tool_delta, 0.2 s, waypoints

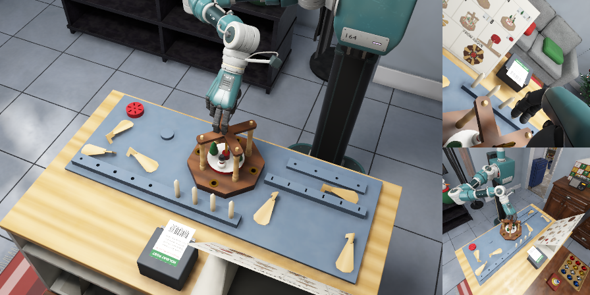R 24 921 847, -4 100 1, -39 -1 -92, 63, tips 15 8 125, 24 86 125, 6 86 126, -10 41 65, -21 39 57. Base. Camera 1948, 1 78 63, 100 -1 0

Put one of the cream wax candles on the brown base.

R495508475501502496499t500500500i500501500m500501500r500499501l500500502 B500500500
